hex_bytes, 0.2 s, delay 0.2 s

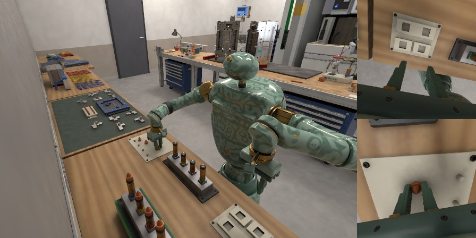R -136 684 905, 0 100 -1, -71 -1 -71, 20. L 234 491 437, 0 100 1, -58 -1 82, 40. Base. Camera 700, -1 48 88, 100 2 0

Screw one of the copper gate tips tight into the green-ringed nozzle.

93F8406678007FF647FFF800800800800800800A22800800800
